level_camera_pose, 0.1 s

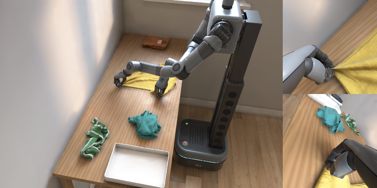R 153 1180 1332, 1 100 0, -65 0 -76, 0, tips 17 47 120, 24 54 123, 6 58 124, -13 53 121. L -139 1178 1440, 0 100 0, 93 0 -36, 0, tips 18 -44 121, 25 -58 124, 6 -55 123, -13 -52 121. Base. Camera 1208, 1 66 75, 100 -1 0
R538795583501600500435500424000t500500500i500500500m500500500r500500500 L465795610500600500593500464000t500500500i500500500m500500500r500500500 B500500500

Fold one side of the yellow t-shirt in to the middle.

R538793582t504523487i499484493m500490496r500499500 L465794609t504474486i498520491m500507497
